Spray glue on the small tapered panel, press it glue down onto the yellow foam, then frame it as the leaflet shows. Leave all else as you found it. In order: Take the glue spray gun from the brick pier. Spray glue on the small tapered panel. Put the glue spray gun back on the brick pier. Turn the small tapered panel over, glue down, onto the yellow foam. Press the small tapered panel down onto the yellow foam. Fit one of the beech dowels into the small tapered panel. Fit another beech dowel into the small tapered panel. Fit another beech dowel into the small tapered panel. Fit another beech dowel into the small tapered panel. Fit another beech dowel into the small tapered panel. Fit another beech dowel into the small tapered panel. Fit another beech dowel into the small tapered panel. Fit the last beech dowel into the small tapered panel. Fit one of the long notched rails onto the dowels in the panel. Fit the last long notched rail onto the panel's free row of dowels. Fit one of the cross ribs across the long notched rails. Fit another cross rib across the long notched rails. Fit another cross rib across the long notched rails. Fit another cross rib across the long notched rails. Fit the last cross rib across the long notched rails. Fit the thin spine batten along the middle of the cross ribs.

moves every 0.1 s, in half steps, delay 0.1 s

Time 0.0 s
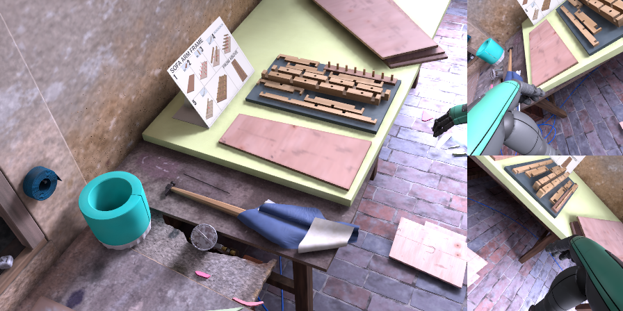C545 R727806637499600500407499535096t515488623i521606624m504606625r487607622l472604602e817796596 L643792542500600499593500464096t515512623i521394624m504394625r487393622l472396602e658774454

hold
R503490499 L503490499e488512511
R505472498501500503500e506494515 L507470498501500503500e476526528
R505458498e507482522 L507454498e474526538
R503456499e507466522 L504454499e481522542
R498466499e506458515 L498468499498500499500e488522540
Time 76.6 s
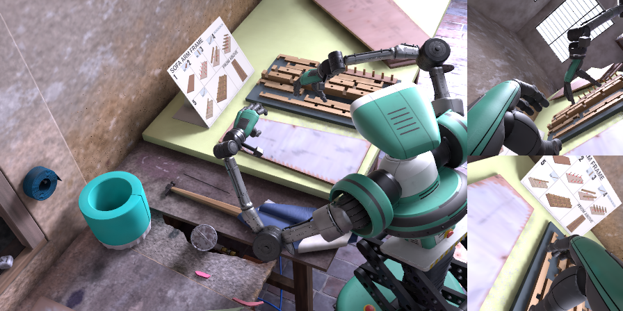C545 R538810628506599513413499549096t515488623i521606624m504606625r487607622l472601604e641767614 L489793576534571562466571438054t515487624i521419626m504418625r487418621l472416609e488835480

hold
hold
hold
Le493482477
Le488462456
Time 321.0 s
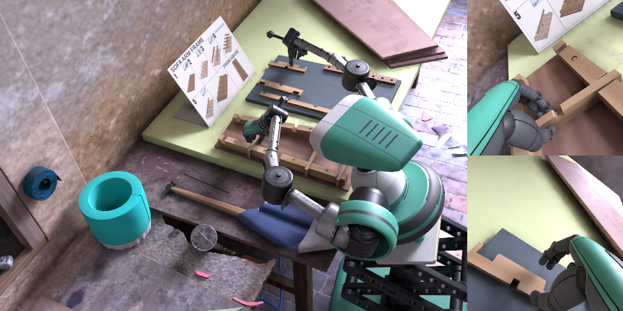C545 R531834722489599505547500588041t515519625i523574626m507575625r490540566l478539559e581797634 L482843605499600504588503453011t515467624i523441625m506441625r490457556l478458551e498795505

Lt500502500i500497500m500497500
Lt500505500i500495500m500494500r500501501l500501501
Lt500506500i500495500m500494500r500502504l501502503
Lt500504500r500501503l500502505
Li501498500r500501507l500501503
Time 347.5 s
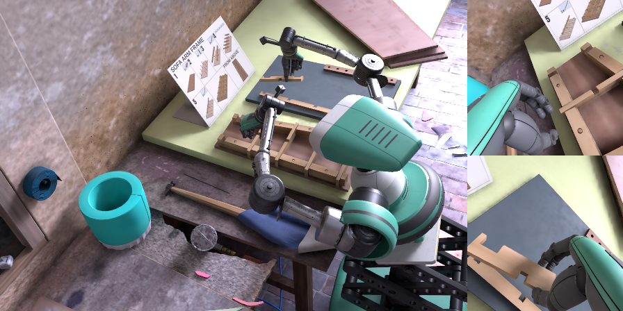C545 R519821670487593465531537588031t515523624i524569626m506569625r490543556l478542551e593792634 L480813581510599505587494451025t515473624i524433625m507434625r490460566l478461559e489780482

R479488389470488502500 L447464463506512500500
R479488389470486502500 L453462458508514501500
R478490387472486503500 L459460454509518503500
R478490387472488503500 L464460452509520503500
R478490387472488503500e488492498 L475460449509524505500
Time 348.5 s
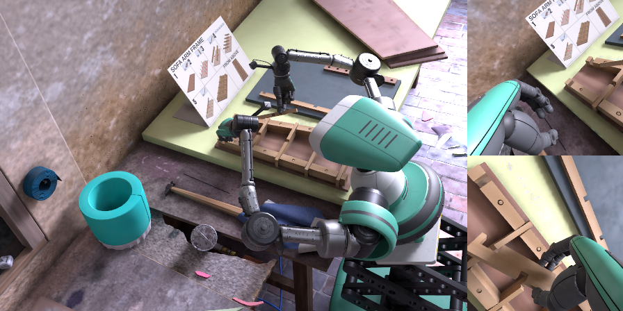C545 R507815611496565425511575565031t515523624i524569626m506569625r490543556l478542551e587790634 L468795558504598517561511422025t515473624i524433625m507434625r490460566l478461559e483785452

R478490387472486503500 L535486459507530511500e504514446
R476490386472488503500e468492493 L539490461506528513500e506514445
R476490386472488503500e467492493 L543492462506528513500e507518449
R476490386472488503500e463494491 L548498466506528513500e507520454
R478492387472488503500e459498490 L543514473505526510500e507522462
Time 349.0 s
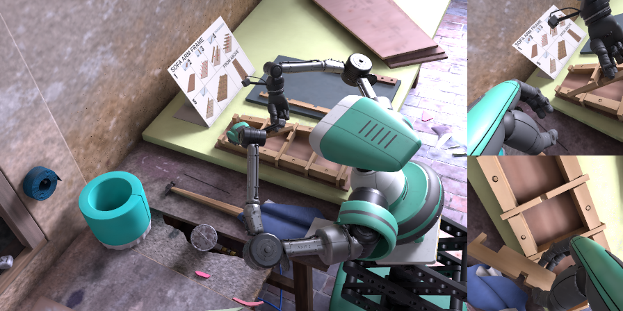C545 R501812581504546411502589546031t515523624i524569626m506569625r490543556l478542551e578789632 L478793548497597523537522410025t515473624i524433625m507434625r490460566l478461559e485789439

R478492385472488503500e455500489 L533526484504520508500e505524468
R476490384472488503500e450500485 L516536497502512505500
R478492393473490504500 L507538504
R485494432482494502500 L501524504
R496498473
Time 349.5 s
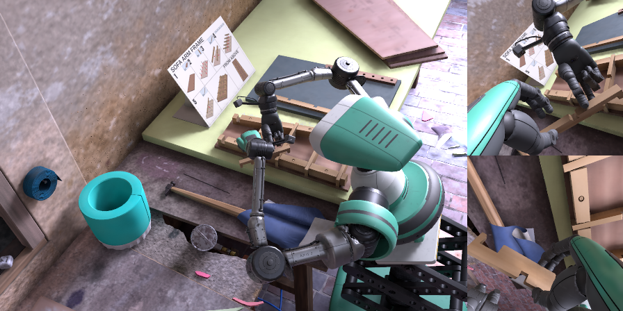C545 R496810555512527404497596526031t515523624i524569626m506569625r490543556l478542551e567789629 L482800546496597526527526407025t515473624i524433625m507434625r490460566l478461559e486793434

hold
Rt503516496
hold
hold
R500500500 L502520501501502498500
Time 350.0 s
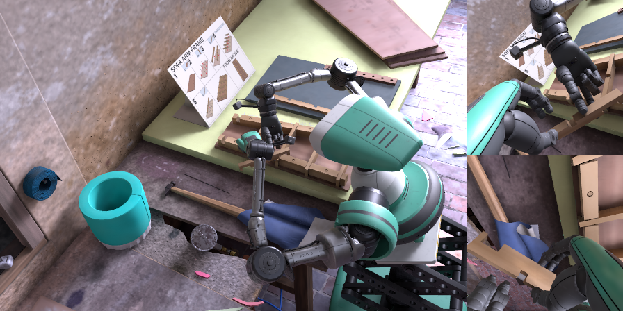C545 R496809555512526404497597525031t516523624i524570626m506569625r490543556l478542551e567789629 L482800547496597525527526407025t515473624i524433625m507434625r490460566l478461559e486794434

L503540503501504498500
Rt501516496i499490497 L502548505
L499542508
L500526506
hold
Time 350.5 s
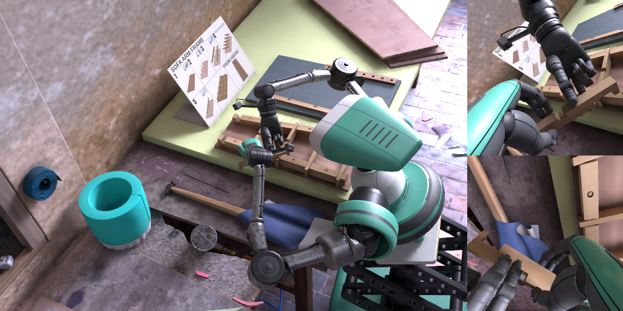C545 R496810555512526404497597525031t516523624i524569625m506569625r490543556l478542551e567789629 L483810548497597526525526407025t515473624i524433625m507434625r490460566l478461559e485798433

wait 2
Lt500495500i500504500m500504500
hold
Lt500495500i500505500m500504500
Rt500516497 Lt500496500i500505500m500504500
Lt500496500i500505500m500504500
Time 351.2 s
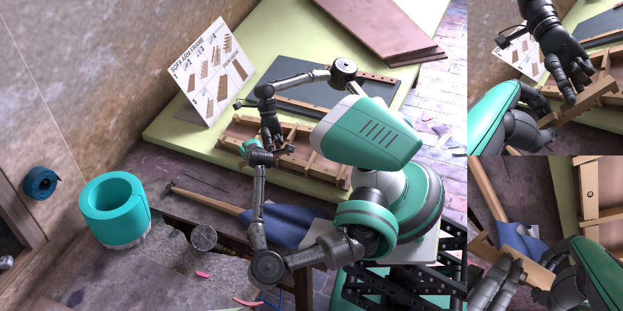C545 R496809555512526404497597525031t516523624i524569625m506569625r490543556l478542551e567789629 L483810548497597526525526407015t515468624i524438625m507438625r490460566l478461559e485798433

Lt500496500i500505500m500504500
Lt500496500i499505500m500504500
Lt500497499i499501500m500501500
Lt501491497i499503498m499503498r500500498l501500499
Lt501485494i499506497m499505497r500500497l501500497
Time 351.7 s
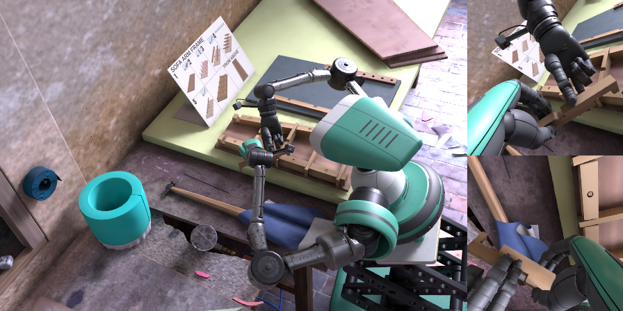C545 R496810555512526404497597525031t515523624i524569625m506569625r490543556l478542551e567789629 L483810548497597526525526407010t515466625i524442626m507441626r490460566l478461559e485798433

Lt501484494i499507497m499507497
Li498508498r500500497
Lm500507497r500500497l500500498
Ll500500498
Li499508497r500500497l500500498
Rt501508498i499495499m500497499 Lr500500497l500499498
Rt501500500i500500501m500499500
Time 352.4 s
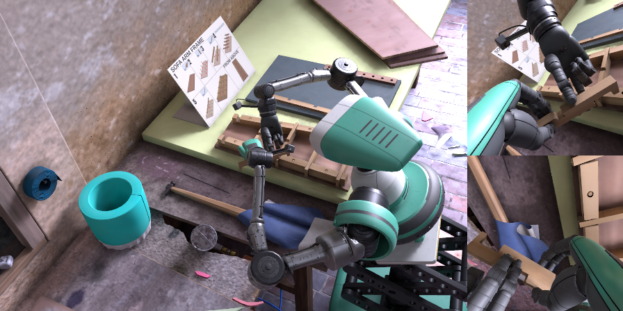C545 R496809555512525404497597525031t515523624i524569625m507569625r490543556l478542551e567789629 L483810548497597526525526407007t515464624i524442625m506442625r490460560l479460554e485798433

Rt500499500i500501500m500501500 Lr500499498l500499498
Rt500499500i500502500m500502500
Rt500498500i500502499m500502500
Rt500497500i500503500m500503500 Lr499499499l500499498
Rt500496500i500503500m500503500
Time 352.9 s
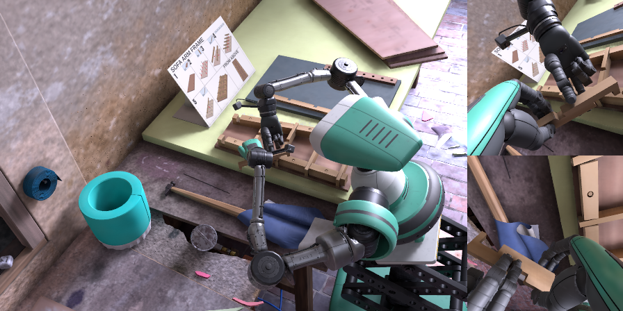C545 R496809555512526404497597525037t515520625i524572625m507572625r490543556l478542551e567789629 L483810548497597526525526407007t515464624i524442625m506442625r490459557l478459552e485798433

Rm500503500
Rt500499500r500498504l500498504 Lr500499499
Ri500501500l500499503
Rr500498507l501498506
Rr500500504
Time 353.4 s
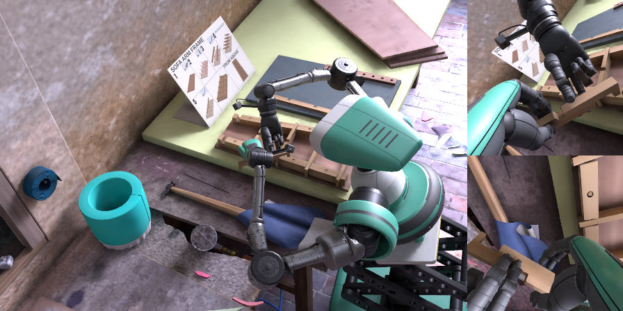C545 R496809555512526404497597525042t515518625i524575626m507575625r490541560l478540554e567789629 L483810548497597526525526407007t515464624i524442625m506442625r490458556l478458551e485798433

Rr500500503l500500503
Rr500500502l500500502
Rr500500502l500500502
Rr500500502 B500500497
Rr500500502 B498500487
B496499472
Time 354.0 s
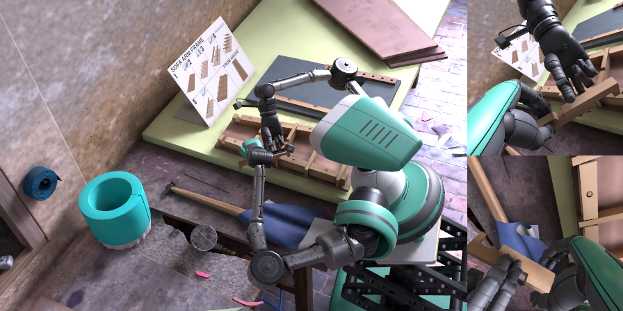C545 R497810556511526404497597526042t515518625i524575626m507575625r490541565l479539559e569789629 L483810550498597526524526406007t515464624i524442625m506442625r490458556l478458551e485798435

Rr500499501 B493499458
B491499446
B490499435
B489498428
B488498425
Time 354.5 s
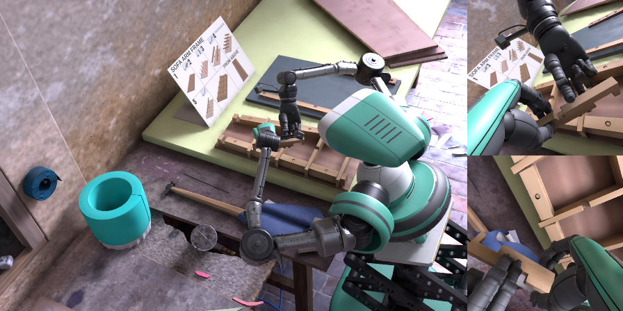C545 R515809575491526404503597525042t515518625i524575626m507575625r490540566l479539559e601789632 L501810571503597526504526403007t515464624i524442625m506442625r490458556l478458551e479798459

B488498425
B488499427
B489499433
B491499443
B493499455
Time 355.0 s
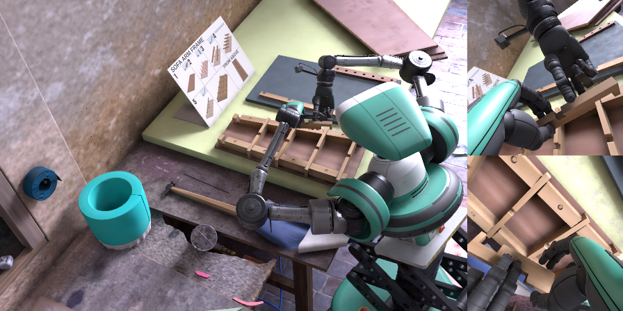C545 R543809592467525409509597524042t515518625i524575626m507575625r490540566l479539559e639789627 L528810593509597524480526405007t515464624i524442625m506442625r490458556l478458551e478798489

B495499469
B498500484
hold
hold
hold
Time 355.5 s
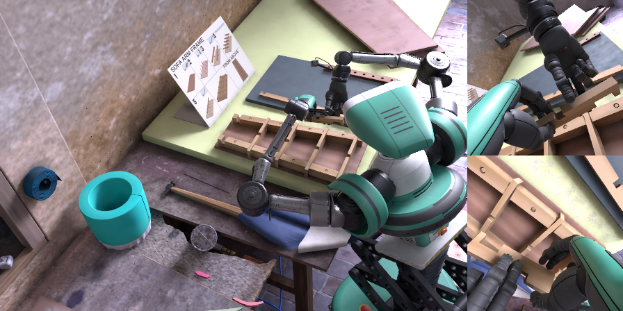C545 R549810596462526411510597523042t515518625i524575626m507575625r490540566l479539559e648789624 L534810597510597524475526407007t515464624i524442625m506442625r490458556l478458551e479798496

hold
hold
hold
R507504517515502493500t500502500i500498500m500499500 L478510465500498500500
R513508536531502485500t500506500i500494500m500495500 L456520436498492499500
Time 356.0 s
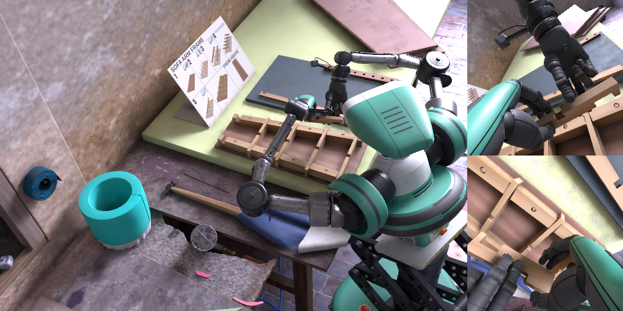C545 R550810597462529412512596527042t515518625i524575626m507575625r490540566l479539559e647789624 L533811594510597524475525406007t515464624i524442625m506442625r490458556l478458551e478799493

R508510549541504480500 L436520453496478499500t502486496m499507497r500499499
R501512558543504479500t500505500i500495500m500495500 L427516492493466496500
R496514566546504478500m500499500 L423514522491460495500
R494516568548504476500t501508498i499496499m500496499r500500498l500500499 L421512532491458497500
R493516563548504476500t500502500i500499500m500499500r500501500l500500501e461464491 L422508535492456499500e501488522
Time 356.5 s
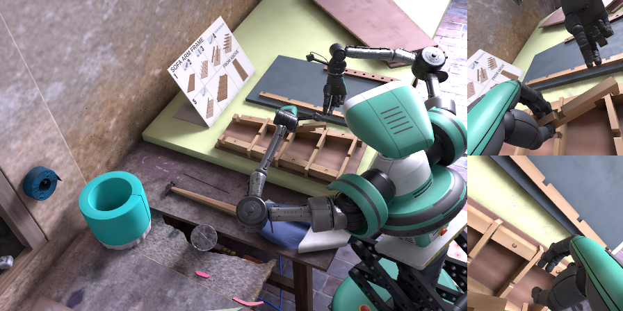C545 R550815613469566432530575559028t515525624i524568625m507570625r490540566l479539559e640782623 L514816592507598520504520402007t515464624i524442625m506442625r490457555l478458550e477801485

R494514561548504476500r500500501e462464489 L423506533492456497500e502486526
R494514561550504479500t499497501r500500501 L423506533492456497500e502490530
R494518561550504479500i500501500 L422510535492456497500e503492535
R494518561548504476500 L422508537492458497500e505490540
R492518561548504476500 L422508535492458497500e507490542
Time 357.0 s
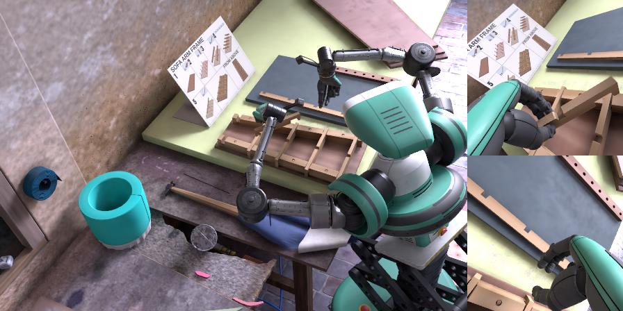C545 R549821630484593466544537582028t515525625i524568625m507569625r490540566l478539560e630774620 L493819601503599515542512410007t515464624i524442625m506442625r490457555l478458550e478798492

R492524561548504476500 L422508535492456499500e508490543
R492534559547504480500 L422508535494456500500
R496550543535502485500 L422506535494456498500
R498560525520502490500 L422508535492456497500
R499544510510500497500 L422508537492456497500
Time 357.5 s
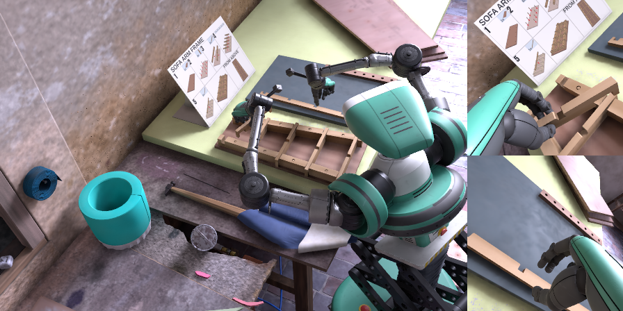C545 R549832644500600498550502587028t515525625i524568625m507569625r490540566l478539560e620775619 L472821609501600508573505432007t515464624i524442625m506442625r490457555l478458550e481796506

L424510537492458497500
R503500499502500501500 L425514533492458497500
L430522531494460500500
L453534520496474501500e527498550
L480540510499488502500
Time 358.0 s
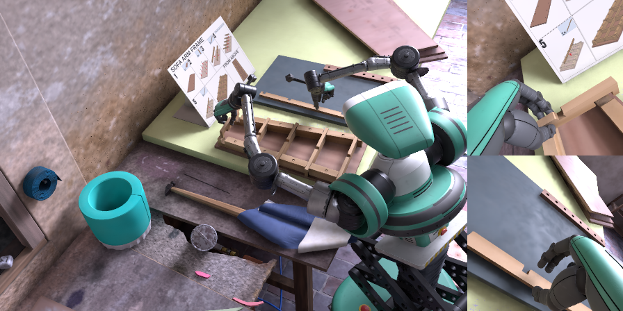C545 R549834644500600500550500587028t515525625i524568625m507569625r490540566l478539560e620776619 L455827617502600501592499460007t515464624i524442625m506442625r490457555l478458550e490795523

L495526502501496503500
hold
hold
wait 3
L502498501
hold
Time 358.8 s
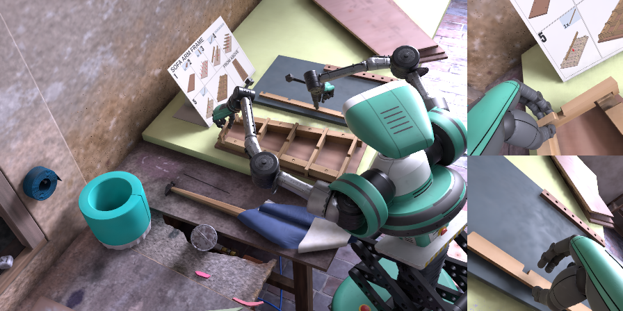C545 R549834644500600500550500587028t515525625i524568625m507569625r490540566l478539560e620776619 L454831617501600502592500462007t515464624i524442625m506442625r490457555l478458550e490796523

hold
hold
L504500501498504499500
L508504503497508501500
L507508504497506501500
L504512501498504499500
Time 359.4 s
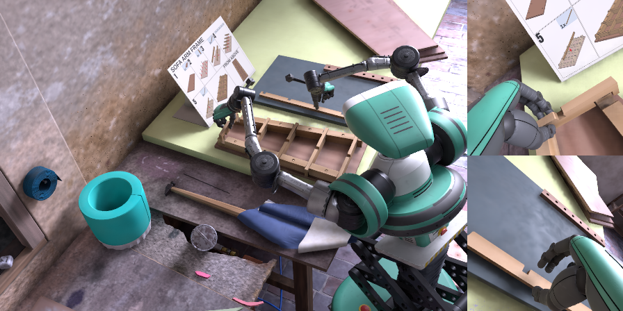C545 R549834644500600500550500587028t515525625i524568625m507569625r490540566l478539560e620776619 L455832618501600501591500459007t515464624i524442625m506442625r490457555l478458550e490796523

L502518501t501486495
L500522500
L500516500
hold
hold
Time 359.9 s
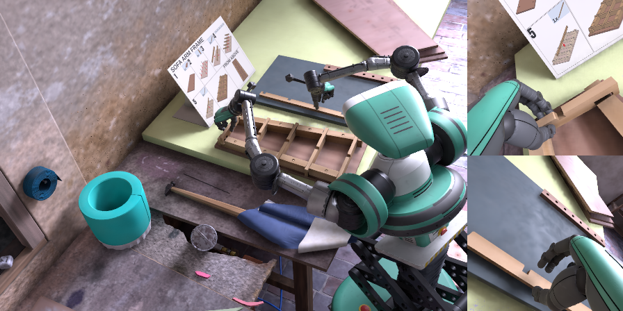C545 R549834644500600500550500587028t515525625i524568625m507569625r490540566l478539560e620776619 L455836618501600500591499458007t515464624i524442625m506442625r490457555l478458550e490798523

hold
L501500498499500502500
L501504498
L501506498
L501504498502498501500
L503502499
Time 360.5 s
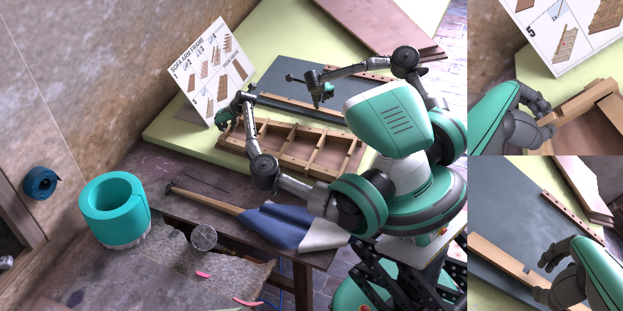C545 R549834644500600500550500587028t515525625i524568625m507569625r490540566l478539560e620776619 L455837618500600500591500458007t515464624i524442625m506442625r490457555l478458550e489799523

L504500499500500500500
L504500501
L501500503
L499500504
L496500501
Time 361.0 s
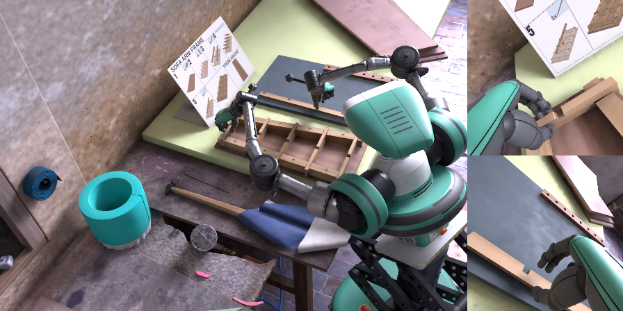C545 R549834644500600500550500587028t515525625i524568625m507569625r490540566l478539560e620776619 L455837618500600500591500458007t515464624i524442625m506442625r490457555l478458550e490799523

hold
L499500496
L501502496
hold
L502502501
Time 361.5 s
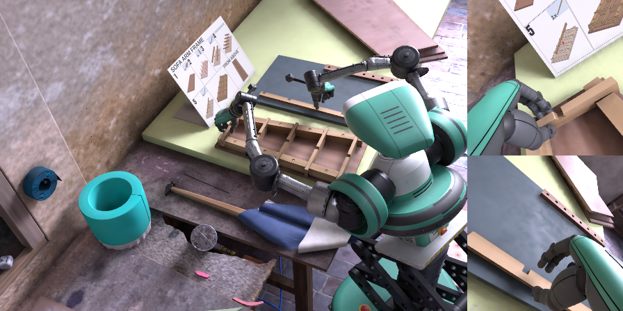C545 R549834644500600500550500587028t515525625i524568625m507569625r490540566l478539560e620776619 L455838618500600500591500458007t515464624i524443625m506442625r490457555l478458550e489799523

hold
hold
hold
L501504498
L501512498
L500518500
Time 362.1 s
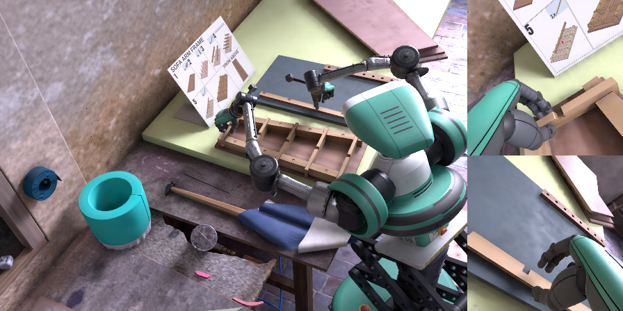C545 R549834644500600500550500587028t515525625i524568625m507569625r490540566l478539560e620776619 L455839618500600500591500458007t515464624i524443625m506442625r490457555l478458550e489800522

L500516500
L500508500
hold
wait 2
Lt500493498i499504499m500503499
Lt500499500i500500501m500501500
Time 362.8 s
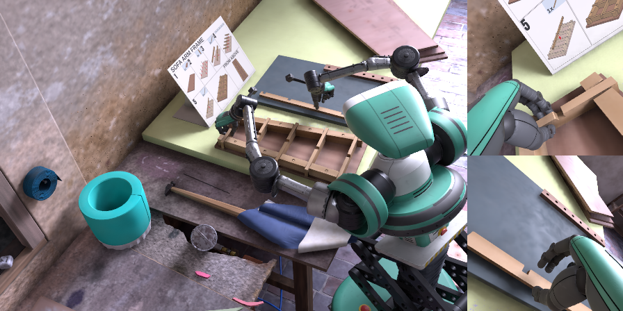C545 R549834644500600500550500587028t515525625i524568625m507569625r490540566l478539560e620776619 L455842618500600500591500458010t515466625i524441626m506441625r490457555l478458550e489801522

Lt500501500i500499500m500499500
Lt500502500i500498500m500498500
Lt500502500i500498499m500498500
Lt500502500i500497500m500497500
R500498500 Lt500506500i500494500m500494500r500501504l500501503
Li500494500
Lr500502507l501502506
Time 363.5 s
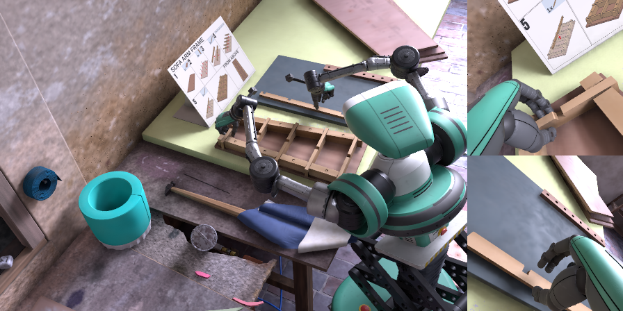C545 R549834644500600500550500587028t515525625i524568625m507569625r490540566l478539560e620776619 L455842618500600500591500458021t514471625i524436625m506435625r490458558l478459553e489801522

Lr500501503l500501503
Lt501500500
Lr500500502l501501503
hold
hold
R508516496498502499500 L503466499r500500502l500500502
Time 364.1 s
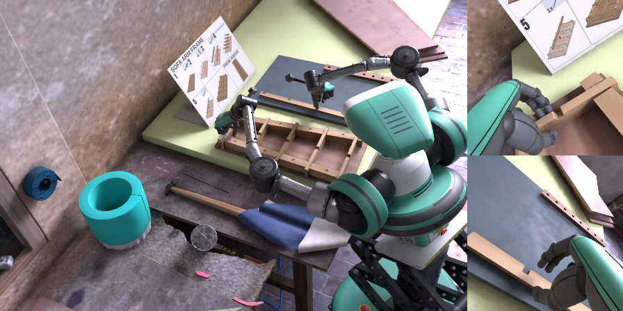C545 R549834644500600500550500587028t515525625i524568625m507569625r490540566l478539560e620776619 L455842618500600500591500458024t515473625i524434625m506434625r490459564l479461558e489801522

R513532494498504499500 L502432501e506466506
R512536496 L502412501r500500502e509456510
R507530498 L503420499r500501501e511462510
R500518500 L503450499
R498506499 L500480500
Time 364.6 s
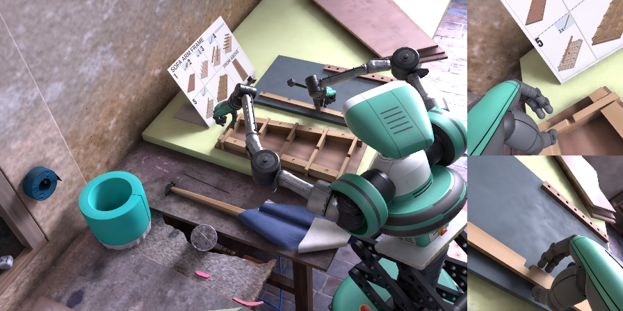C545 R551841644500600499551501586028t515525625i524568625m507569625r490540566l478539560e620779620 L455825618500600500591500458024t515472625i524434625m506434625r490460566l479461560e491793524

hold
hold
Rt500504500i500497500m500497500
Rt500506500i500495500m500495500
Ri500495500
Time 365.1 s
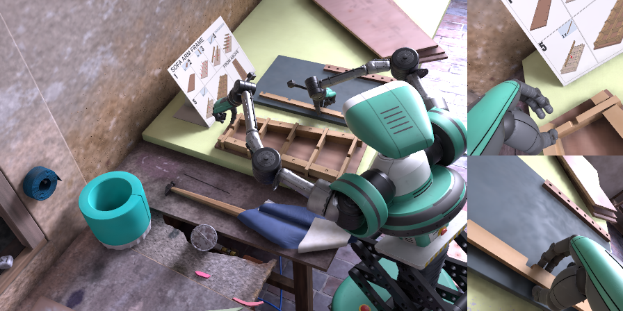C545 R550841644500600499551501586024t515528625i524566626m507567625r490540566l478539560e620779620 L455824618500600500591500458024t515472625i524434625m506434625r490460566l479461560e491793524

Rt500506500i500494500m500495500
Rt501504498i499498499m500499499l501500499
Rt501510497i499496498m499496498r500500498l501500498
Rt502516495i499493498m499494497r500500497l501500497
Rt502517495i499492498
R502496501m500493497r500500497l500500497
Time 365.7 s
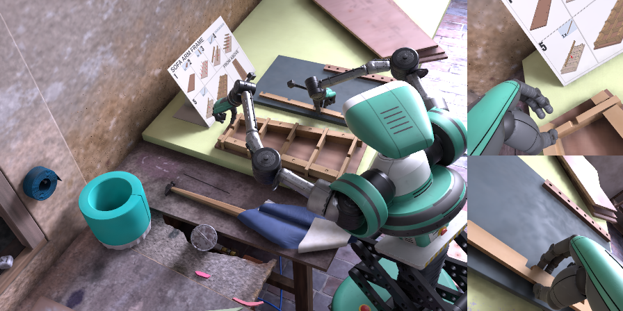C545 R550842644500600499551501586020t515530624i524565625m506565625r490540564l479539558e620779620 L455824618500600500591500458024t515472625i524434625m506434625r490460566l479461560e491793524

R502488501r500500497
R500474500l500500498
R500458500r500500497l500501498e501478492
R500444500
R500438500r500501497l500501498
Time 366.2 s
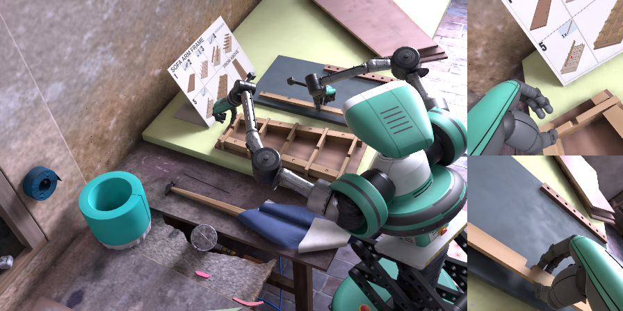C545 R550835644500600499551501586019t515530624i524565626m506564625r490540560l479540554e621775619 L455824618500600500591500458024t515472625i524434625m506434625r490460566l479461560e491793524

R500442500
R500464500t501515495l500501498
R500486500r499501498l500501498
hold
hold
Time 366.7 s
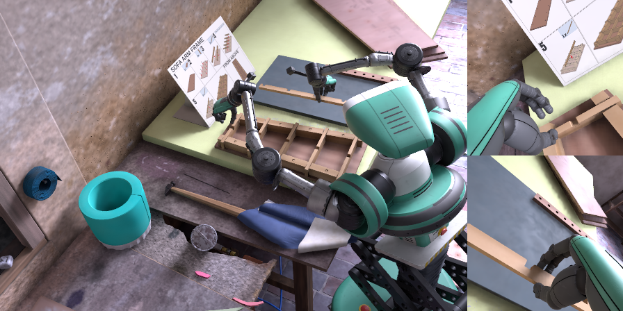C545 R550826644500600499551501586019t515530624i524565626m506564625r490541557l478542552e621773618 L455824618500600500591500458024t515472625i524434625m506434625r490460566l479461560e491793524

R499490478482498509500m499493498r500502499 L535484491504518501500t500501500m500499500
R495480458462496519500 L568470481508538503500
R494474449454496522500e533508509 L583462474509548503500
R492476449454496522500e529508508 L583462474509550503500
R492478449454496522500e531512509 L582464477508550503500
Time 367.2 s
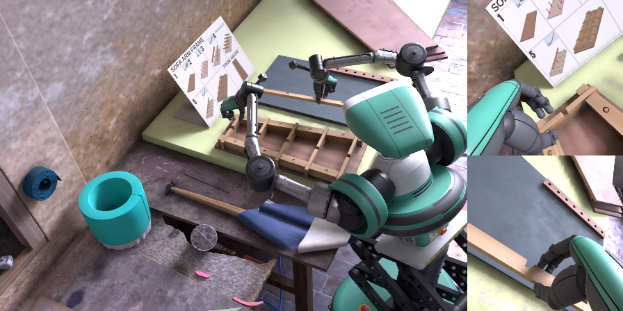C545 R549822635488596474547528584019t515530624i524565626m506564625r490543556l478542551e627774620 L468819615499600506577505436025t515473625i524434625m506433625r490460566l479461560e484794512

R492480449452496524500e530518510 L582464477508550501500
R492480449452496524500 L582464476508550501500
R490480448452496524500 L582462476510550501500
R491480446452496524500 L582462477509550503500e491498470
R490482448452494524500 L582462477508550503500e494496475
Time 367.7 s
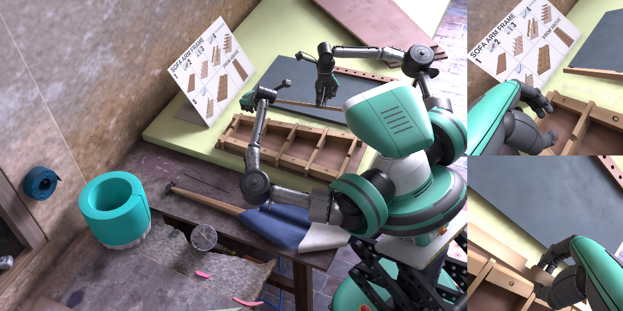C545 R545816620472573438534568565019t515530624i524565626m506564625r490543556l478542551e634780622 L489809609500599514542513410025t515473625i524434625m506433625r490460566l479461560e480794502

R491482446454494522500 L582462477508550503500e496498482
R489482445454496522500 L584462476508550501500
R490482444452496524500 L582464476508550501500
R490484448454496522500 L582464477508552501500
R494490468471496516500 L581470479509552503500
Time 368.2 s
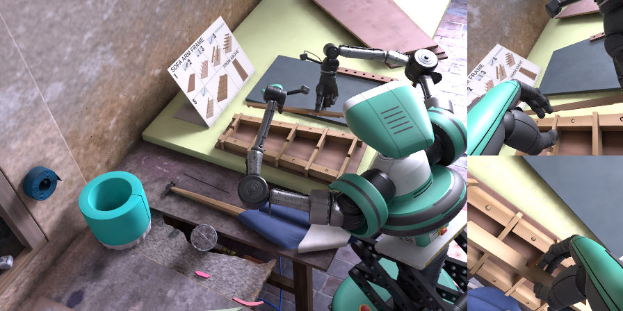C545 R542810605464535414514594532019t515531624i524565626m506564625r490543556l478542551e638789625 L510800604505598520500520402025t515473625i524434625m506433625r490460566l479461560e480795499

L578480482509548503500
R501498498497500501500t500515496i499491497 L558512492506532500500
L534538505503516499500e499520504
L514534507e498512499
Re501494498 Le499502497
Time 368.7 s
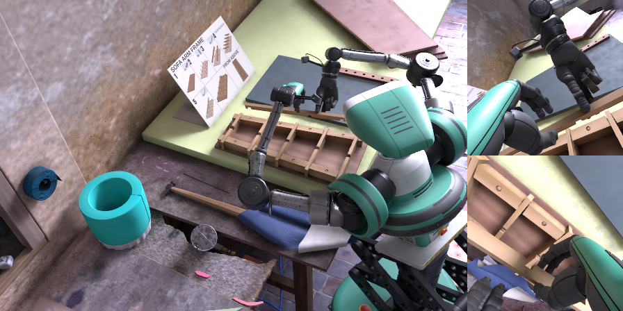C545 R542809602463526411510597524019t514530624i524564625m506564625r490543556l478542551e639791625 L525802602510597523471525408025t515473625i524434625m506433625r490460566l479461560e480798501

hold
L501498498500502500500
R501500498
hold
hold
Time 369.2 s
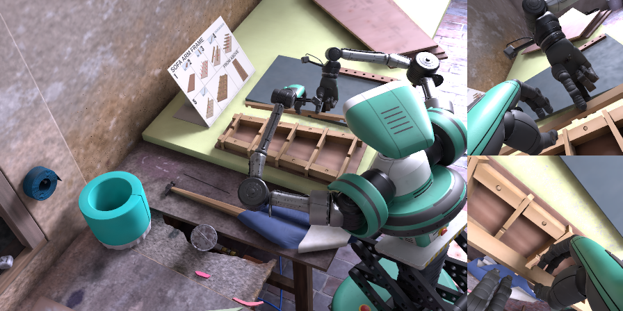C545 R542809602463526411510597524019t514530624i524564625m506564625r490543556l478542551e639790625 L525802602511597523470525408025t515473625i524434625m506433625r490460566l479461560e480798500

hold
hold
R503500499
hold
hold
hold
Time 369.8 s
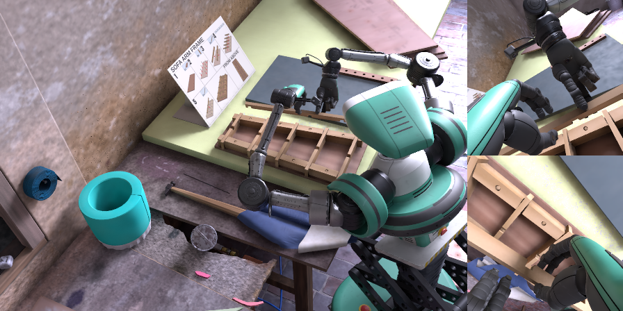C545 R542809602463526411510597524019t514530624i524564625m506564625r490543556l478542551e639790625 L525802602511597523470525408025t515473625i524434625m506433625r490460566l479461560e480798500

L506516508504506501500
L511534517505512504500
L511544517503512503500
L506540513
L502524505
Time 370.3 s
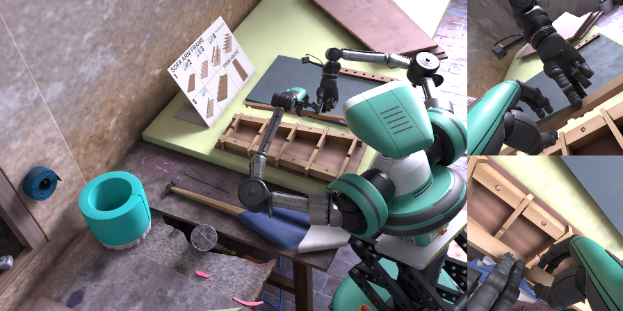C545 R542809602463526411510597524019t514530624i524564625m506564625r490543556l478542551e639790625 L527810605511596524464526411025t515473625i524434625m506433625r490460566l479461560e480803502

L502508501
hold
hold
Lt500496500i500503500m500502500
Lt500494500i500505500m500505500
L500498500i500505500
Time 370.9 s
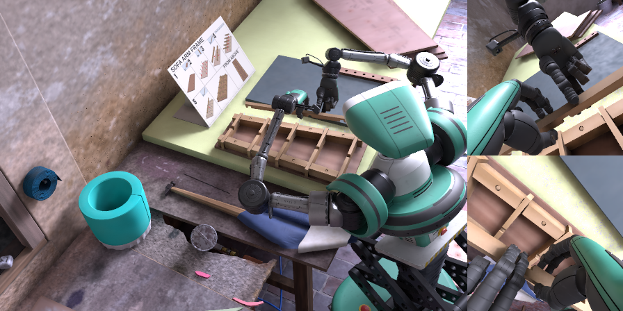C545 R542809602463526411510597524019t514530624i524564625m506564625r490543556l478542551e639790625 L527811605511596524464527411020t515471625i524436625m506435625r490460566l479461560e480803502

Lt500495500i500505500m500505500
Lt500495500i500505500m500505500
Lt500495500i500505500m500505500
Lt500500499i500505500m500505500
Lt500498499i500501500m501500500
